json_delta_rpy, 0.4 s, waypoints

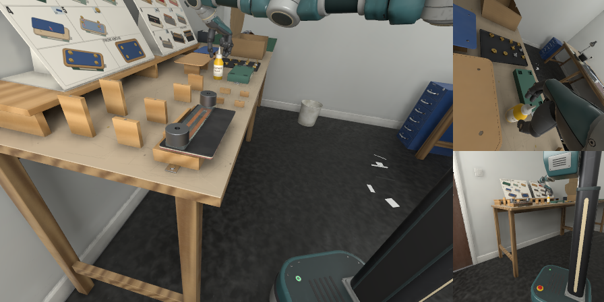R 374 -737 901, -2 0 -100, -91 -41 1, 50, tips 15 15 124, 23 79 125, 6 79 125, -10 40 65, -22 40 58. Base. Camera 533 197 1075, -20 -80 -57, -98 19 8

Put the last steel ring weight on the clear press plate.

{"arm": {"position": {"x": 0.0, "y": 0.0, "z": 20.0}, "rotation": {"roll": -0.4, "pitch": -0.3, "yaw": 11.7}, "grip": 0.51, "thumb": {"thumb_x": 0.1, "thumb_y": 0.1, "thumb_z": 0.0}, "index": {"index_x": 0.0, "index_y": 0.2, "index_z": 0.0}, "middle": {"middle_x": 0.0, "middle_y": 0.1, "middle_z": 0.0}, "ring": {"ring_x": 0.0, "ring_y": 0.0, "ring_z": 0.9}, "little": {"little_x": 0.4, "little_y": -1.0, "little_z": 1.4}}, "base": {"forward": 0.0, "left": 0.1, "turn_left": 0.0}}
